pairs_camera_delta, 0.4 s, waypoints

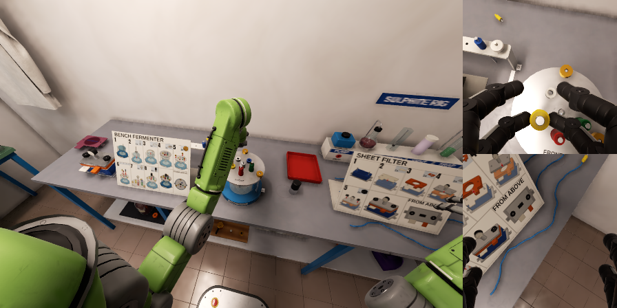R 680 199 441, 53 43 73, 39 65 -65, 126, tips 18 -74 147, 18 74 147, -18 74 147, -18 -74 147. L 8 -52 662, 1 20 98, 100 2 -2, 33, tips 18 25 147, 18 -25 147, -18 -16 146, -18 16 146. Base. Camera 1572, 0 -71 -70

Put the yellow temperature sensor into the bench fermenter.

R: position x=+0 y=+0 z=+0 rotation rx=+0.0 ry=+0.0 rz=+0.0 thumb thumb_x=+0 thumb_y=+0 thumb_z=+0 index index_x=+0 index_y=+0 index_z=+0 middle middle_x=+0 middle_y=+0 middle_z=+0 ring ring_x=+0 ring_y=+0 ring_z=+0 | L: position x=+0 y=+43 z=+43 rotation rx=+0.1 ry=+0.0 rz=+0.0 grip=+1 thumb thumb_x=+0 thumb_y=+0 thumb_z=+0 index index_x=+0 index_y=+0 index_z=+0 middle middle_x=+0 middle_y=+16 middle_z=-7 ring ring_x=+0 ring_y=-16 ring_z=-7 | base forward=+0 left=+0 turn_left=+0.0
